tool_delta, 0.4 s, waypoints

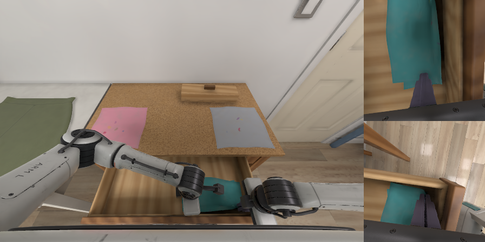R 233 604 63, 0 100 0, 0 0 -100, 2. L 26 612 94, 0 100 0, 7 0 -100, 0. Base. Head 0 50. Camera 1300, 0 77 64, 100 0 0

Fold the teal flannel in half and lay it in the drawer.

R500500500500500500499 L497509503500500494500 E501500
